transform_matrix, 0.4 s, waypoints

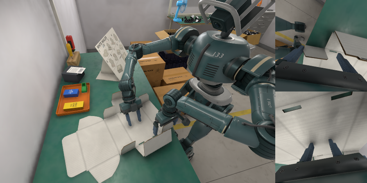R 515 -6 18, -1 46 -89, -100 -2 0, 50. L 409 118 48, -2 0 -100, 100 2 -2, 110. Base. Camera 736 382 632, -38 -64 -66, -87 49 3
right matrix: 0.020 -1.000 -0.009 0.515 -0.888 -0.022 0.459 -0.006 -0.459 -0.002 -0.888 0.018; gripper: 0.050
left matrix: -0.016 1.000 -0.017 0.409 1.000 0.016 0.003 0.118 0.003 -0.017 -1.000 0.048; gripper: 0.110
base: 0.000 0.000 0.000

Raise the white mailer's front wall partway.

right matrix: 0.029 -1.000 -0.011 0.515 -0.891 -0.031 0.452 -0.005 -0.452 -0.003 -0.892 0.008
left matrix: -0.011 1.000 -0.015 0.445 1.000 0.011 -0.008 0.120 -0.008 -0.015 -1.000 0.078
